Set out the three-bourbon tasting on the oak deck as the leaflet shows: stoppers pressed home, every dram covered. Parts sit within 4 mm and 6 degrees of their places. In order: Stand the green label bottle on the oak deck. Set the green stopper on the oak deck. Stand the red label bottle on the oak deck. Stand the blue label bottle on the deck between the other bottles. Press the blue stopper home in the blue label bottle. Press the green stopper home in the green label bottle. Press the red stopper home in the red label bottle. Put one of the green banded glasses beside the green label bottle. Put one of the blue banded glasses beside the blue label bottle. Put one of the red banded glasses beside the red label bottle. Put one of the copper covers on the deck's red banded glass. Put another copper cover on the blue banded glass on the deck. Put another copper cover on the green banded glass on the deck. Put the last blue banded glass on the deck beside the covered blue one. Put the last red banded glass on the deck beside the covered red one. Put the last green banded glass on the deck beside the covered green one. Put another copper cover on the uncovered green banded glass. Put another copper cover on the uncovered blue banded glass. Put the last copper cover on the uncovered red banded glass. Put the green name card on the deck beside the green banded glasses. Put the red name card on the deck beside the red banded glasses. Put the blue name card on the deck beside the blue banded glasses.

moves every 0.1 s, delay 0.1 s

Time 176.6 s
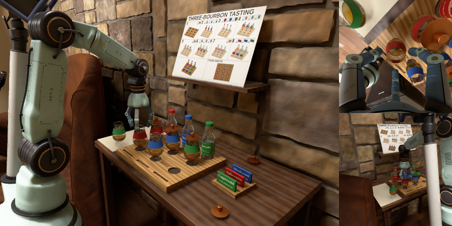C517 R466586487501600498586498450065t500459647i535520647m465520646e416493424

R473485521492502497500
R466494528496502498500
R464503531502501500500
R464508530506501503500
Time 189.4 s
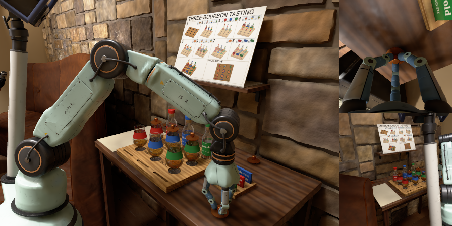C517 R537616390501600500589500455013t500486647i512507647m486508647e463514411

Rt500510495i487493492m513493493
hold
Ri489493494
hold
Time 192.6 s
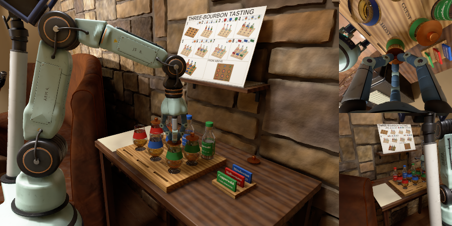C517 R505584439501600499589498454011t500487646i511506646m487507646e423495426

R500504500
Ri488495494
hold
hold
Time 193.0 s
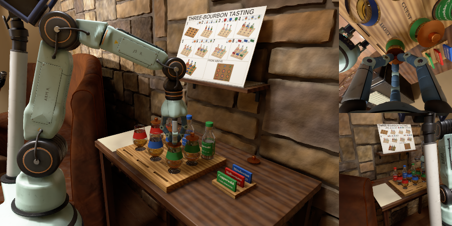C517 R505585439501600499589498454011t500487646i511506646m487507646e423495426

Rt500505498i493497497m507496497
Rt500501500i499499500m501499500
Rt500498500i501501500m499501500
Rt500496500i503502500m497502500
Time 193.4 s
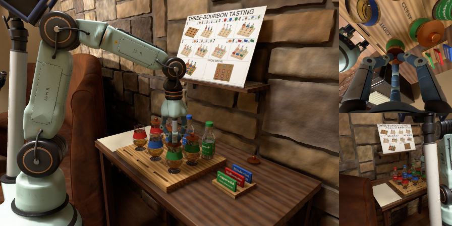C517 R505585439501600499589498454012t500486646i512507647m487507646e423495426

Rt500492499i507504499m493504499
Rt500491500i509505500m492505500
Ri506504500m495503500
Rt500497501m498501501
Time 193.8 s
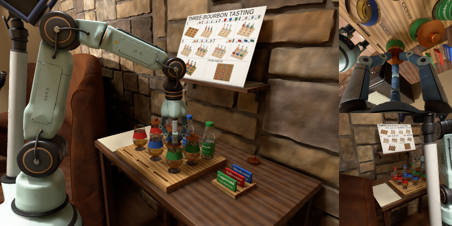C517 R505585439501600499589498454028t500478646i519511646m480511646e423495426

R500497500
R500490500
R505484500501500499500
R516480499502501496500
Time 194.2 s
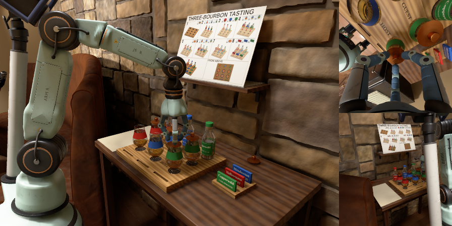C517 R505582439502600499589498454031t500476647i520512646m479512647e422495426

R528483499503502493500
R541494501504503490500
R549505503506504488500
R552511505507504486500
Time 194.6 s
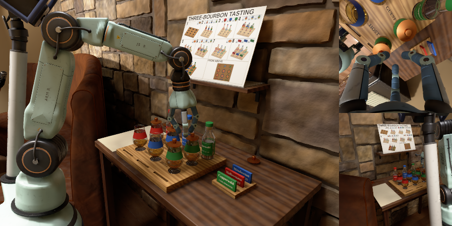C517 R519577439513599505587491451031t500476647i520512646m479512647e429496426

R552515506507504485500
R550517509507505485500
R550519512507506485500
R548520515506505487500
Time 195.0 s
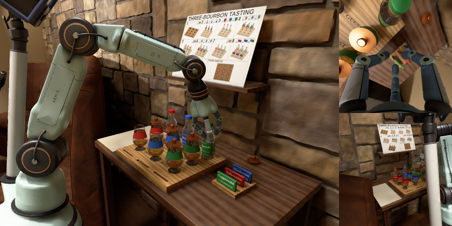C517 R543583443533593513580479443031t500476647i520512646m479512647e441501427

R547522517506505488500
R545523520505505489500
R544524523505505490500
R541525525504504492500
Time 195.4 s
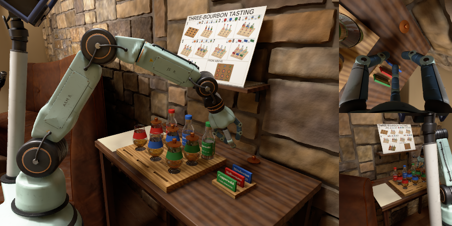C517 R563593451549586517571472436031t500476647i520512646m479512647e454510430

R539527527504504494500
R536527528503503495500
R530525525502502496500
R520520518501501497500
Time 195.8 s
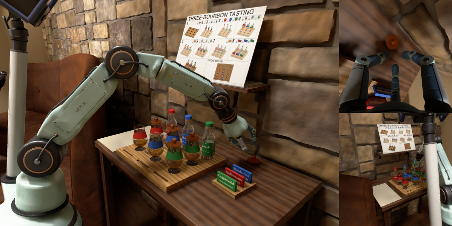C517 R580604462556581518565470431031t500476647i520512646m479512647e468522435

R511513511501501498500
R504505505
hold
hold
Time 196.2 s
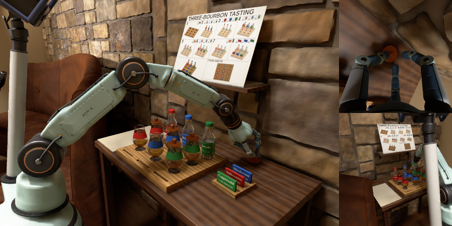C517 R585608466558580518564470429031t500476647i520512646m479512647e470526436

R503505501
R506510502
R508512502
R508512502500500499500
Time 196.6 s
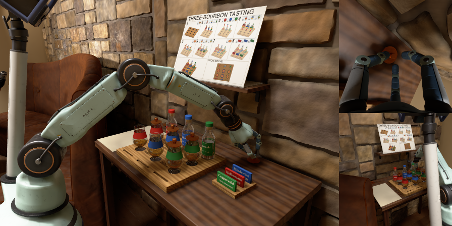C517 R587611466558580518564470429031t500476647i520512646m479512647e473529437

R506510502
R505506502
R502503501
R500502500
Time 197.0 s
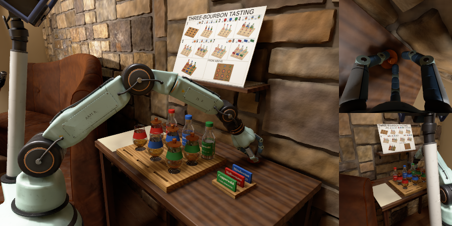C517 R589614467558579518564469429031t500476647i520512646m479512647e475532437

hold
hold
Rt500508500m507496500
hold
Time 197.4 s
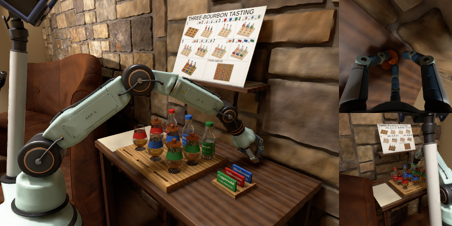C517 R589615467558579518564469429031t500477647i520512646m479512647e475532437

hold
hold
Rt500503499m504498499
Rt500504499m505497498
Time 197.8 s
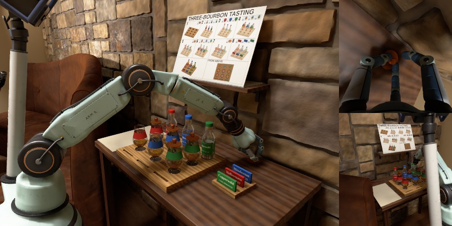C517 R589615467558579518564469429023t500483647i520512646m485509647e475532437

Rt500505498m507496497
Rt500505498m507495497
Rm507493497
Rm506492496
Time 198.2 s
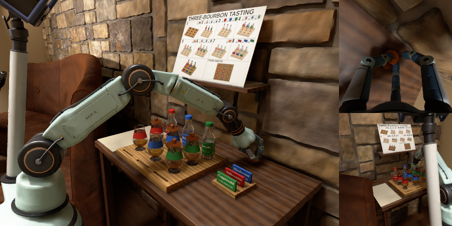C517 R589615467558579518564469429020t500485647i520512646m487509647e475532437

hold
hold
R498495497
R493489493499500501500
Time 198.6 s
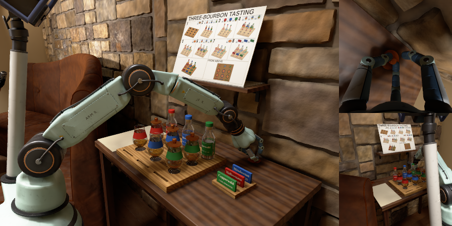C517 R589615467558579518564469429020t500484647i520512646m488509647e474531437

R482485484498500501500
R473483477497500502500
R466479473496499503500
R463476474495500503500
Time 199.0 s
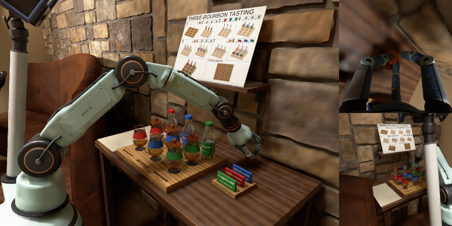C517 R580608459557581515565468431020t500484647i520512646m488509647e465519433

R463472477495501503500
R463469480495501504500
R463466485495502504500
R463464489496503503500
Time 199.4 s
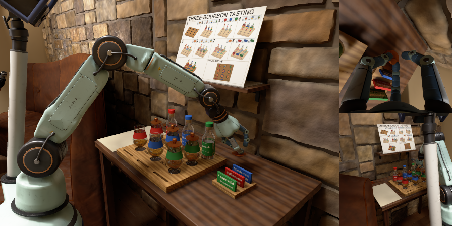C517 R563595449554584509565466432020t500484647i520512646m488509647e449506430

R463463494497504502500
R463462499497504501500
R462463504498505501500
R461466507499505501500
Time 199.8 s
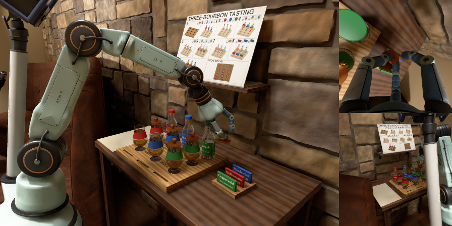C517 R547579447553585503562464430020t500484647i520512646m488509647e431498428

R459469511500505500500
R456473514501505499500
R454481516502505498500
R453489516502505498500
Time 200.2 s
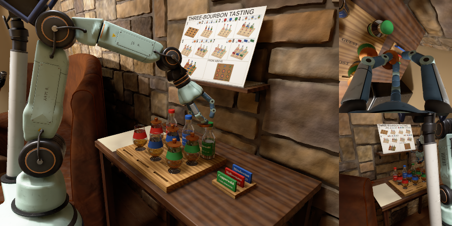C517 R528567452555584500556463426020t500484647i520512646m488509647e413493423

R450497516503504499500
R449504515504503498500
R451512513505503498500
R453518511505502498500
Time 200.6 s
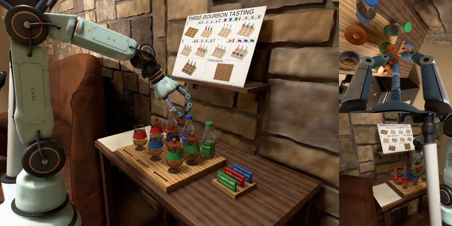C517 R507567459558581500550465421020t500484647i520512646m488509647e399491413

R456522508505501499500
R462524505504500499500
R474521503503500500500
R485515502502500500500
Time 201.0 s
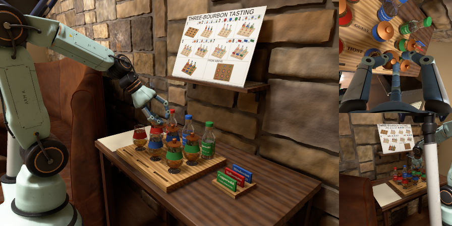C517 R489576462561579505548469418020t500484647i520512646m488508647e394492403

R493508501
hold
R500500500500500501500
hold
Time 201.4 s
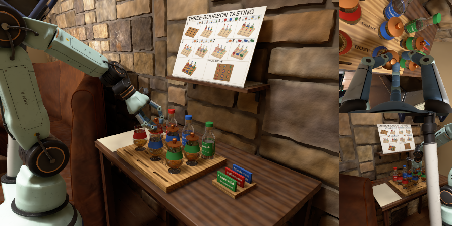C517 R486579462561579506548470417020t500484647i520512646m488508647e394492402

hold
R500500500501500500500
R500501500505500501500
R501502500508500502500
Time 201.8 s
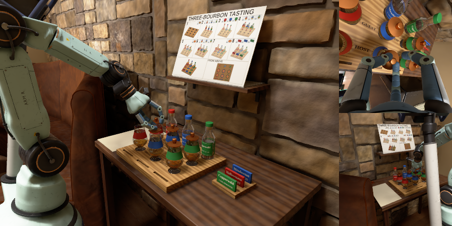C517 R487579462560580507548472417020t500484647i520512646m488508647e393492403

R501503500
R500505500502500501500
R500506500
R500506500
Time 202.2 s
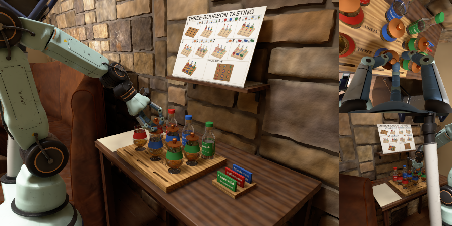C517 R487581463558580512548478415020t500484647i520512646m488508647e392492404

R500505500
R500505500
R500504500
hold
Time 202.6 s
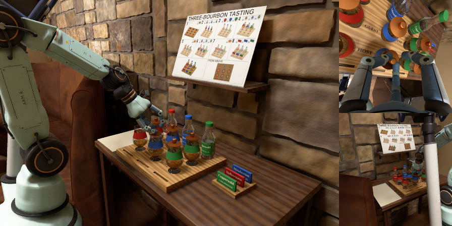C517 R487583463558580512548478415020t500484647i520512646m488508647e393492404

hold
Rt500501500m499499500
hold
Rt500500499m501500500
R500501500t500498500i502501500m499501500
Rt500496500i504502500m497502500
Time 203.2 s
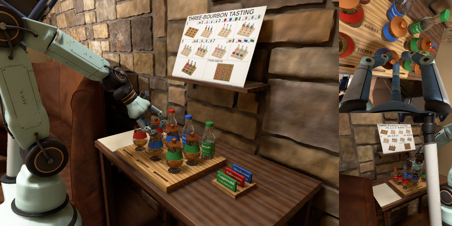C517 R487583463558580512548478415022t500483647i521512646m487510647e393492404

Rt500492500m492503499
R499499500t500494499i501500500
R497493500t500497499i497498500m495501500
R496485501
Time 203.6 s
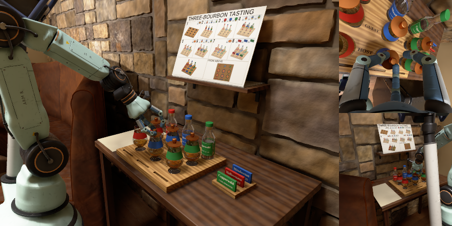C517 R486582463558580512548478415033t500476646i523513646m480512646e392492404

R495478510500499500500
R495474522499498500500
R498480536498498501500
R501487548498497502500
